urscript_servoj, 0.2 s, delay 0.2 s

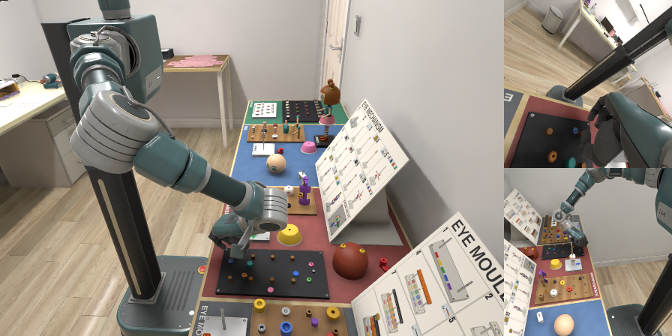R joints 81 62 -122 85 -55 77 30, 354 -318 32, -2 16 -99, -90 42 8, 9, tips 17 30 106, 17 64 108, 7 44 74, -10 40 66, -22 39 59. Torso joints 755. Base. Camera 473 -872 615, -8 85 -52, 100 8 -4
servoj([1.4084, 1.0898, -2.1367, 1.4873, -0.9641, 1.3477, 0.5221])
rq_move(232)
set_thumb([0.017, 0.030, 0.106])
set_index([0.017, 0.064, 0.108])
set_middle([0.007, 0.044, 0.074])
set_ring([-0.010, 0.040, 0.066])
set_little([-0.022, 0.039, 0.059])
set_torso([0.755])
set_base([0.000, 0.000, 0.0000])

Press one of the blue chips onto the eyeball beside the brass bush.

servoj([1.4145, 1.0980, -2.1671, 1.5287, -1.0206, 1.2327, 0.7659])
set_index([0.017, 0.063, 0.108])
set_middle([0.007, 0.043, 0.073])
set_little([-0.021, 0.039, 0.059])
set_base([0.000, 0.000, 0.0001])
